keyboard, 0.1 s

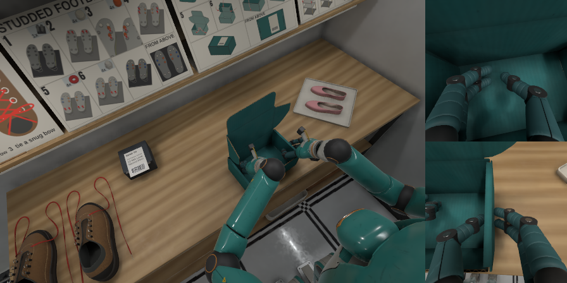R 224 781 455, -35 77 53, 82 -2 57, 12, tips 0 -25 144, 12 3 146, -12 3 146. L 69 811 407, -20 83 52, 93 0 36, 14, tips 0 16 145, 12 -14 147, -12 -15 146. Base. Camera 1636, -8 84 54, 100 10 0

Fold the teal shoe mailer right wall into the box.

R> a1 r17 s1 i1 q3 z32 thumb 0 -1 0 index 0 8 0 middle 0 7 -1 L> z4
